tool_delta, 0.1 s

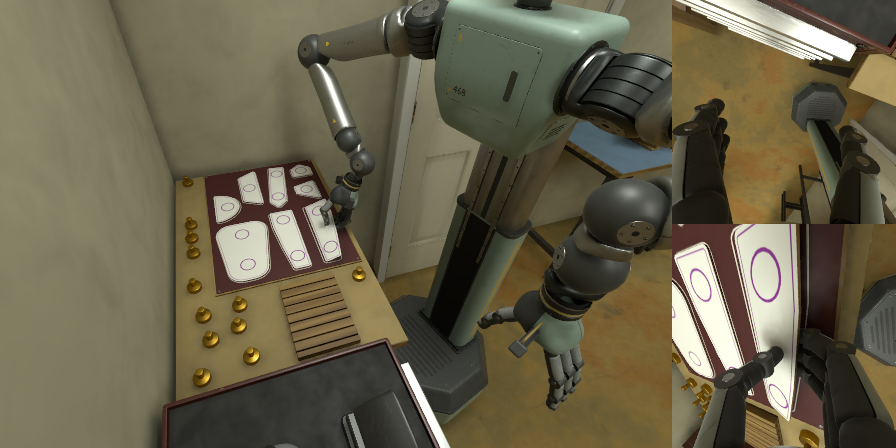R -7 792 875, -41 90 -13, 87 43 26, 5, tips 0 -10 144, 23 13 147, 0 13 147, -23 13 147. L 318 560 293, 1 100 1, -55 0 83, 126, tips 0 76 145, 23 -74 147, 0 -74 147, -23 -74 147. Base. Camera 1676, 1 67 74, 100 -2 0

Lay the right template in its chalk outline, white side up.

R500498502500500500516t500488501i500507499m500506499r500507499 L500500500500500500500 B500500500
